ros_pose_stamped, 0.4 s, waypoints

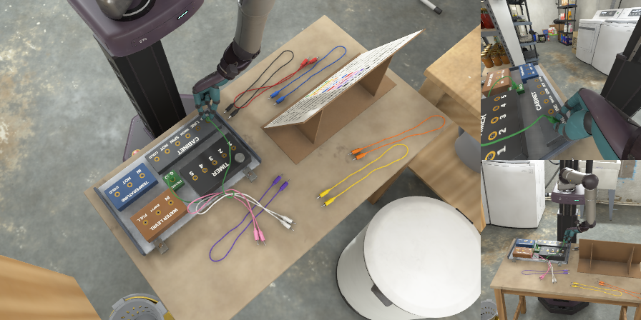R 280 27 51, 43 -41 -80, -70 -71 0, 0, tips 13 35 125, 17 54 126, 7 45 63, -10 43 56, -22 42 51. Base. Camera 845 -233 1149, -33 21 -92, 63 77 -5
pose: {position: {x: 0.2800, y: 0.0271, z: 0.0511}, orientation: {x: 0.879, y: -0.360, z: 0.290, w: 0.117}}
gripper: {position: 0.0000}
thumb: {thumb_x: 0.0131, thumb_y: 0.0352, thumb_z: 0.1251}
index: {index_x: 0.0175, index_y: 0.0543, index_z: 0.1257}
middle: {middle_x: 0.0068, middle_y: 0.0453, middle_z: 0.0632}
ring: {ring_x: -0.0101, ring_y: 0.0429, ring_z: 0.0561}
little: {little_x: -0.0222, little_y: 0.0418, little_z: 0.0513}
base: {forward: 0.0000, left: 0.0000, turn_left: 0.000}

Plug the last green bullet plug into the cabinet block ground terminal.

pose: {position: {x: 0.2806, y: 0.0283, z: 0.0433}, orientation: {x: 0.879, y: -0.361, z: 0.288, w: 0.116}}
gripper: {position: 0.0006}
thumb: {thumb_x: 0.0179, thumb_y: 0.0657, thumb_z: 0.1119}
index: {index_x: 0.0213, index_y: 0.0275, index_z: 0.1127}
middle: {middle_x: 0.0068, middle_y: 0.0452, middle_z: 0.0639}
ring: {ring_x: -0.0102, ring_y: 0.0428, ring_z: 0.0567}
little: {little_x: -0.0218, little_y: 0.0419, little_z: 0.0520}
base: {forward: 0.0006, left: 0.0001, turn_left: 0.000}
